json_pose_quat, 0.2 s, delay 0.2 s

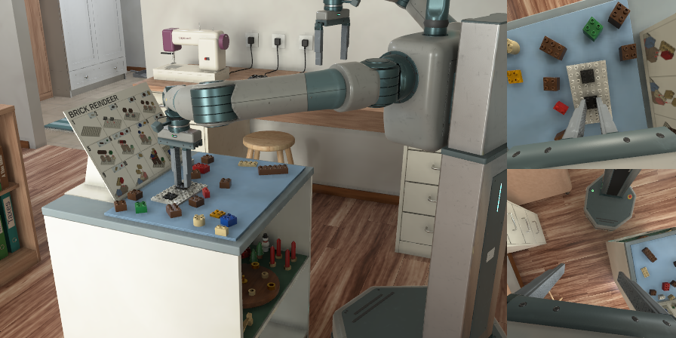R 507 -127 330, 0 0 -100, 0 100 0, 128. L 555 513 41, 0 0 -100, 96 28 0, 24. Camera -719 1439 685, 67 -65 -36, -70 -72 -2
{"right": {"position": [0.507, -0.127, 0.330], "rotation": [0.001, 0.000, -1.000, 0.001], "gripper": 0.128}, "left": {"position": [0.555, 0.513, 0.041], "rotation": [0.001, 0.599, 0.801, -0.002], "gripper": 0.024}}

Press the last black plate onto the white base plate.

{"right": {"rotation": [0.001, 0.000, -1.000, 0.000]}, "left": {"position": [0.555, 0.512, 0.026], "rotation": [0.002, 0.599, 0.801, -0.001], "gripper": 0.000}}
